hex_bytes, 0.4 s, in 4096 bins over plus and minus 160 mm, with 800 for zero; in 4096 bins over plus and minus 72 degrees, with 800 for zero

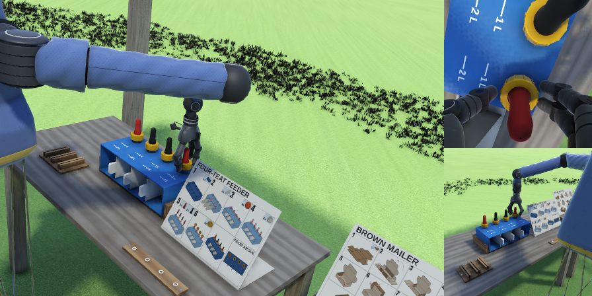R -22 904 1719, -1 100 0, 49 0 87, 65, tips 0 -44 176, 15 43 178, -15 43 178. Base. Camera 1093, 6 43 90, 99 -14 0

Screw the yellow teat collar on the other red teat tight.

7FA80F8017F87F844B91D800800800800800800800800800800800800
